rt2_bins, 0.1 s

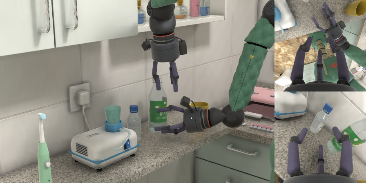R 625 -4 992, 88 44 -19, 35 -33 88, 76. L 548 45 1150, 4 -21 -98, 27 -94 21, 52. Camera -232 1017 1463, 66 -70 -26, -73 -68 -2

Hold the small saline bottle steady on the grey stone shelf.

0 140 135 126 128 128 128 65 128 128 128 128 128 128 125
